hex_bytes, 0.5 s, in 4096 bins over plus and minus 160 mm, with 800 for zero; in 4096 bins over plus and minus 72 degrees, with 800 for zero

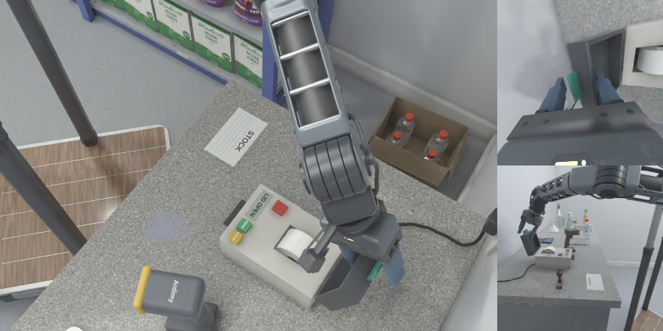R 180 772 257, 37 89 -26, -73 45 51, 56. Camera 948, -1 87 49, 100 1 0

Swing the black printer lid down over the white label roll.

80194A6EB7DF7FE7EF662
